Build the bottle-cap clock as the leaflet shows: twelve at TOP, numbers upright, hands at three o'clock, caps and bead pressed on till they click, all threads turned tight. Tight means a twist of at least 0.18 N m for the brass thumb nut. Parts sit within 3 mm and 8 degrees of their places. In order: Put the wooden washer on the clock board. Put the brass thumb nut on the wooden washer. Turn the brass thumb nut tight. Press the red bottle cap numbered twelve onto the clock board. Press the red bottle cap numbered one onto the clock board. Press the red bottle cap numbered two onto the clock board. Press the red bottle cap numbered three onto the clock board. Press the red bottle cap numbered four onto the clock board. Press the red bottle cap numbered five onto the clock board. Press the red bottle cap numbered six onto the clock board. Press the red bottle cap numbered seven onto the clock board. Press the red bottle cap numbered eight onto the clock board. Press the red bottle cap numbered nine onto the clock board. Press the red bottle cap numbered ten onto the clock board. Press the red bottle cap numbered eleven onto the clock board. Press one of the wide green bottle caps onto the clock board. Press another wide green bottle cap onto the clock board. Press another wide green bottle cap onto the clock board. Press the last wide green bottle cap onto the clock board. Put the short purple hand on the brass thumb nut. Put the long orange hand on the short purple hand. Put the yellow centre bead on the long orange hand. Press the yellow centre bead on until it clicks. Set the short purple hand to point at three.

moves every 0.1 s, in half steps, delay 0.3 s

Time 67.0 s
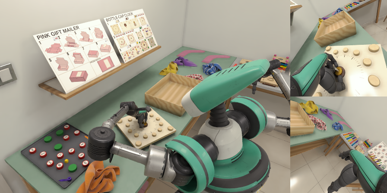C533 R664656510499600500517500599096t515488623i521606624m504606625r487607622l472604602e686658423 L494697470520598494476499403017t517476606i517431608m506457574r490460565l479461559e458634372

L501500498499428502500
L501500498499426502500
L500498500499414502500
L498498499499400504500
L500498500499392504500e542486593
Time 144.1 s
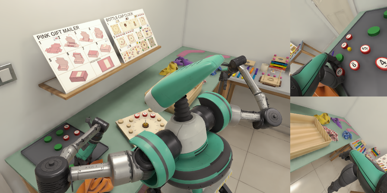C533 R624656522499600500512500599096t515488623i521606624m504606625r487607622l472604602e650658437 L423702404500600500574500567023t515472624i524434625m506433625r491460563l479460557e427637341

L499450504500524500500i499510497r500500497l500500498
L500432515500542500500l500500498
L503422532500562500500r499499497l500500498e509480477
L516424554500574500500t502481494i498510497l500499498e508472494
L532434578500578500500t502479493i498512496m499510496e500466521
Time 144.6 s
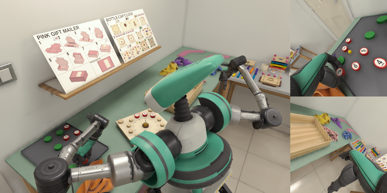C533 R624656522499600500512500599096t515488623i521606624m504606625r487607622l472604602e650658437 L423693404500600500582500557023t515472624i524435625m506434625r491460560l479460554e428636338

L550456593500578500500t503476492i497513496m499511496r500499499l500499499e493468538
L564478597501576498500t503475492i497514496m500512496
L575496594501576498500r500499499
L582500590501578498500r500499499e493484552
L588500584503578497500e498484549
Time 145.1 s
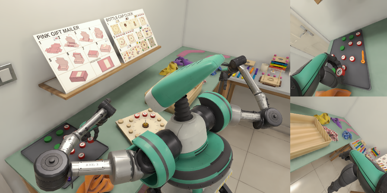C533 R624656522499600500512500599096t515488623i521606624m504606625r487607622l472604602e650658437 L430676423499600500600501493022t515472624i524435625m505434625r490459557l478459551e428629340

L594500579503576497500e498486549
L597500574501576496500e499490554
L601500568501578496500e501496556
L604502565501578496500e502496559
L605500563503576497500e505498564
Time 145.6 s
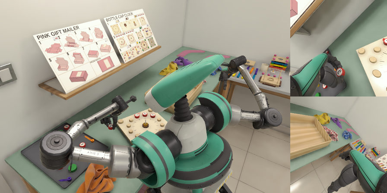C533 R624656522499600500512500599096t515488623i521606624m504606625r487607622l472604602e650658437 L453676447499600499571500429022t515472624i524435625m506434625r490458556l478458551e427623355

L608500560503576497500e509502571
L609500556501578496500e511508576
L611500557501578496500e518508582
L611500557501576496500
L609506554501576496500
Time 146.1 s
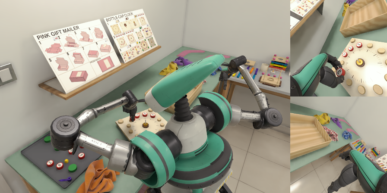C533 R624656522499600500512500599096t515488623i521606624m504606625r487607622l472604602e650658437 L481676464499600500507500400022t515472624i524435625m506434625r490458556l478458551e429622373

L605520549501578496500
L590534542501578496500
L570546532501576496500e535566573
L546550521501572496500e532566555
L526544512501562496500e526562539
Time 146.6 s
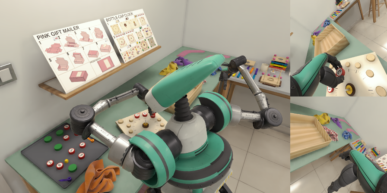C533 R624656522499600500512500599096t515488623i521606624m504606625r487607622l472604602e650658437 L509678478498600500439499421022t515472624i524435626m506434625r490458556l478458551e436627397

L511530505501548496500e521546527
L504520501501532498500
L500510500500518500500
L500506500500508500500t503479493i499512496m499510496r499499499
Lt502483495i499510497m499508497
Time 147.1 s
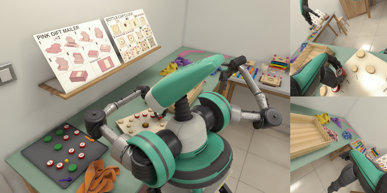C533 R624656522499600500512500599096t515488623i521606624m504606625r487607622l472604602e650658437 L518689483500600500406500465022t515472624i524435626m506434625r490458556l478458551e444643411

hold
Lm500508497
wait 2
L498500499
L495504503
L495508503
L498510501
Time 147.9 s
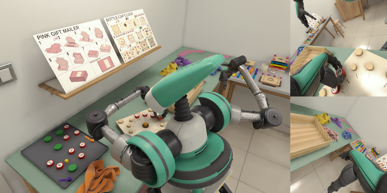C533 R624656522499600500512500599096t515488623i521606624m504606625r487607622l472604602e650658437 L518690483500600500404500470023t515472624i524435625m506434625r489457556l478458551e446645412

L498510501
L498510499
L500510500
L500510500
L500510500
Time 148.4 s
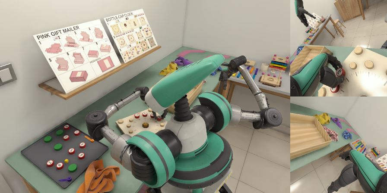C533 R624656522499600500512500599096t515488623i521606624m504606625r487607622l472604602e650658437 L517693483500600500404500470023t515472624i524435625m506434625r489457556l478458551e445646412

L500512500
L501514498t502480494i498511496m500508497
L500518500t503478493i498512496m500509497
L500520500t503475492i498513496m500510496
L500524500
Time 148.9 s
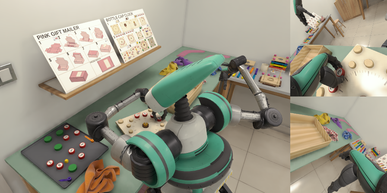C533 R624656522499600500512500599096t515488623i521606624m504606625r487607622l472604602e650658437 L517695483500600500404500470022t515473624i524435625m506435625r489457556l478458551e445648412

L498528499t502474491i498512496
L499500502i498512497
hold
hold
L500502500
hold
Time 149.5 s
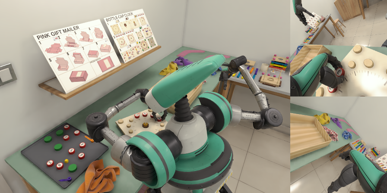C533 R624656522499600500512500599096t515488623i521606624m504606625r487607622l472604602e650658437 L517695483500600500404500470022t515472624i525436625m506435624r489457556l478458551e446648412

hold
L500502500t501487496i498506498m500505498
Lt500499500i500500501m500500501
Lt500501500i500499500m500499500
Lt500501500i500499500m500498500
Lt500501499i500498499m500498499
Lt500502500i500497500m500497500
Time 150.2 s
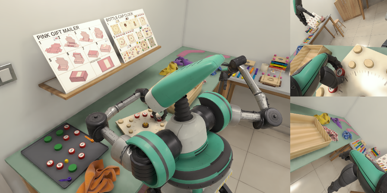C533 R624656522499600500512500599096t515488623i521606624m504606625r487607622l472604602e650658437 L517695483500600500404500470025t515474624i525435626m506434625r489457556l478458551e446648412

Lt500505500i500492500m500494500r500501504l500502502
Li499491500m500496501l501503503
Lt500503500r500502507l501502505
Li499496499
L500494500i499499500r500500503l500500503
L501484498i500502500m501499500r500500502
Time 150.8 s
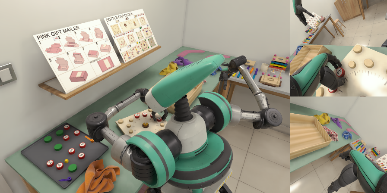C533 R624656522499600500512500599096t515488623i521606624m504606625r487607622l472604602e650658437 L517695483500600500404500470037t515479624i524426625m506428625r490458559l479461554e446648412

L499468498500496500500t500496500i500501501m500501500r500500503l500500503
L495452496500488500500t501489499i500504500m500504499r501500500l501499500
L480438490499476502500t500499500i501500500m500501500r500500501l501500502e479456477
L457430482499466502500t500504500i500501500m500498500e465448457
L432438468500462500500l500500501e451456432
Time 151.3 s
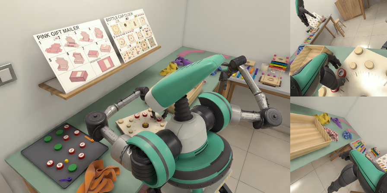C533 R624656522499600500512500599096t515488623i521606624m504606625r487607622l472604602e650658437 L517691483500600500405500468036t515478624i523425625m506428625r490459565l478461559e445647412

L406462457500460500500i500501500e442474411
L392484450498458499500e442488396
L388500449498458499500e450498390
L386508449500460500500e461504389
L386514449500460500500e471508390
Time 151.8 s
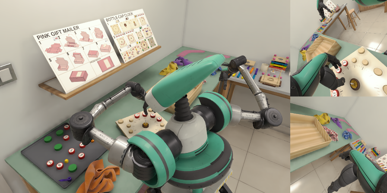C533 R624656522499600500512500599096t515488623i521606624m504606625r487607622l472604602e650658437 L500676475499600501421500439037t515479624i524427625m506427625r490459566l479461559e435636397

L386516449498460499500e480508388
L388516449498460499500e490508395
L388518449498460501500e499508402
L388520449498460501500e506512408
L385518450500460500500e511514410
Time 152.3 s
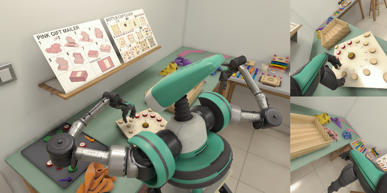C533 R624656522499600500512500599096t515488623i521606624m504606625r487607622l472604602e650658437 L466680459500600501452501412037t515479624i524427625m506427625r490459566l479461559e424638361

L387520451500458500500e515514419
L387520451499458502500e518510430
L387520451499460502500e520508439
L393524453500460500500e519508449
L404528458500460500500e516508459
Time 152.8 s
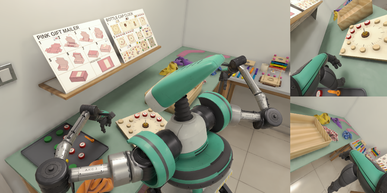C533 R624656522499600500512500599096t515488623i521606624m504606625r487607622l472604602e650658437 L435685445500600501489501401037t515479624i524427625m506427625r490459566l479461559e427641338

L422530467499460502500
L445528476498462501500
L467524484498466499500
L483518493500476500500
L496514499499484502500
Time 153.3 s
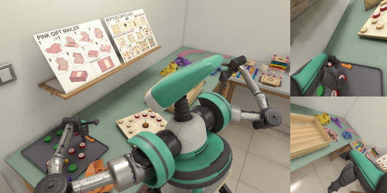C533 R623656522499600500512500599096t515488623i521606624m504606625r487607622l472604602e650658437 L413692435500600500523500403037t515479624i524427625m506427625r490459566l479461559e431643329

L500510500499492502500
hold
hold
L500500500500500500500
hold
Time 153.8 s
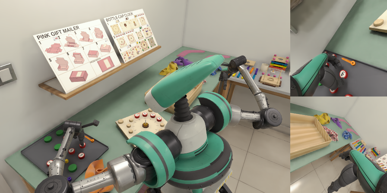C533 R624656522499600500512500599096t515488623i521606624m504606625r487607622l472604602e650658437 L410696433500600500539500408037t515479624i524427625m506427625r490459566l479461559e431644328

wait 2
L499508498
L497516495500498500500
L497520495
L501520498
L501518498
L500512500
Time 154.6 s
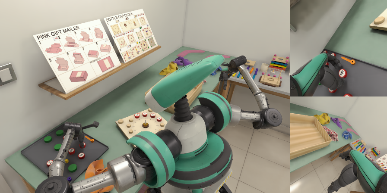C533 R624656522499600500512500599096t515488623i521606624m504606625r487607622l472604602e650658437 L410698433500600500539500408037t515479624i524427625m506427625r490459566l479461559e431644328

hold
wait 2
Lt500496500i500505500m500504500
hold
Lt500496500i500505500m500504500
Lt500497500i500505500m500504500
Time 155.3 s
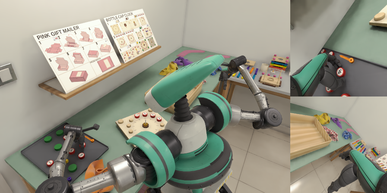C533 R624656522499600500512500599096t515488623i521606624m504606625r487607622l472604602e650658437 L410702433500600500539500408037t515479624i524427625m506427625r490459566l479461559e431645328

Lt500497500i500505500m500504500
Lt500502500i499500500m500504500
Lm500505500
Lt500495499i500504499m500501499
Lt501484497i500509498m500504498r500500498l500500498
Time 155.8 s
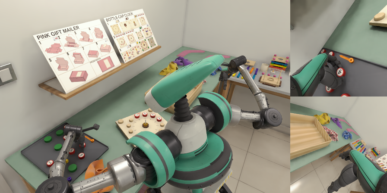C533 R624656522499600500512500599096t515488623i521606624m504606625r487607622l472604602e650658437 L410702433500600500539500408027t515475624i524434626m506433625r490459566l479461559e431645328

Lt501483496r500500497l501500497
L500494500t502483496i498509498m500506498r500500497
L500484500t502483496i498511497r500500497l501499497
L506468502500506500500r500500497
L515454504500514500500l500500498
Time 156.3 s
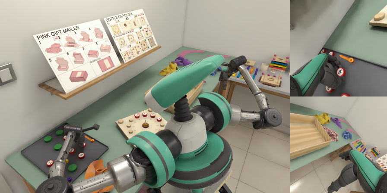C533 R624656522499600500512500599096t515488623i521606624m504606625r487607622l472604602e650658437 L410702433500600500539500408024t515474624i524435626m506435625r490459563l479461557e431645328

L537448510500524500500r500499497l500500498
L563450520500536500500
L583458528500542500500r500499497l500499498
L599466532500544500500t503481494i498512496m500508497l500499498e487486532
L607474535500544500500t504479493i498514495m500509496r500499498e485484539
